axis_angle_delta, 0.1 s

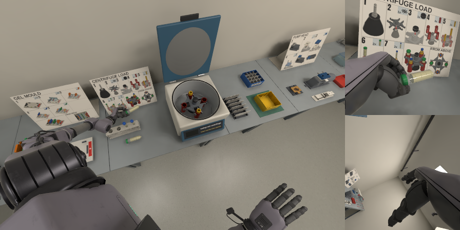R 414 -301 393, 87 -42 -24, 41 38 83, 96, tips 15 -12 123, 26 105 124, 5 106 125, -16 106 122, -40 102 103. L 279 600 71, 68 -22 -70, -29 -96 2, 27, tips 15 -24 124, 22 -66 126, 5 -67 125, -12 -42 56, -28 -39 51. Base. Camera 205 42 930, 32 29 -90, 68 -73 0

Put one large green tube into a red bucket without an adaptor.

right position: 0.0 0.0 0.0; index: 0.0 0.0 0.0; ring: 0.0 0.0 0.0
left position: 4.5 -0.7 2.7; rotation: -0.35 -0.85 0.39 9.6; gripper: 1.2; thumb: 0.2 -2.1 -0.6; index: -0.1 1.0 -0.3; middle: 0.0 0.9 -0.3; ring: 0.0 -0.1 0.0; little: 0.0 -0.1 -0.1
base: 0.0 0.0 0.0
